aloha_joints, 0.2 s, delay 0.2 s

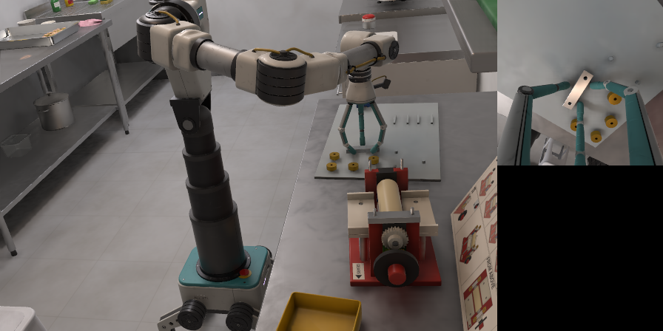R joints 82 33 -91 93 -99 84 -34, 507 -63 22, 0 0 -100, 8 -100 0, 46, tips 0 -30 200, 25 15 199, -25 15 199. Torso joints 385. Base. Camera 590 -1459 727, -26 85 -46, 97 22 -13
[1.422, 0.576, -1.586, 1.631, -1.726, 1.472, -0.585, 0.27, 0.000, -0.030, 0.200, 0.025, 0.015, 0.199, -0.025, 0.015, 0.199, 0.385, 0.000, 0.000, 0.000]

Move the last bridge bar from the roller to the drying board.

[1.501, 0.650, -1.539, 1.673, -1.652, 1.554, -0.625, 0.27, 0.000, -0.031, 0.200, 0.025, 0.015, 0.199, -0.025, 0.015, 0.199, 0.385, 0.000, 0.000, 0.000]
